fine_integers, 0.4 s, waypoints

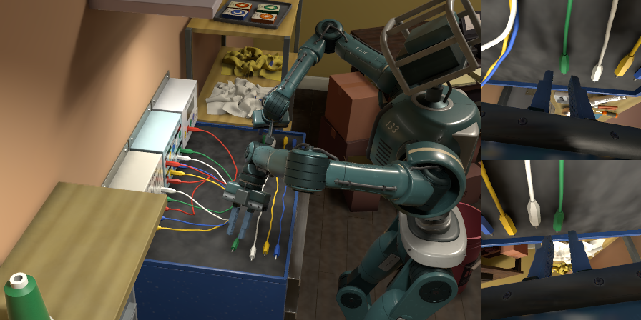R 467 -275 44, 19 -56 -81, 95 31 1, 22. L 482 226 42, 18 55 -82, -95 31 0, 23. Base. Camera 319 1377 1082, 11 -81 -57, -99 -15 3
46700,-27480,4419,15242,20859,-4878,2171,48228,22603,4212,-15309,21016,4810,2261,0,0,0

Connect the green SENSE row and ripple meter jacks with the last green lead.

46327,-27286,1814,15177,20969,-4832,2171,48369,22597,1703,-15326,21044,4817,2261,-11,0,-2
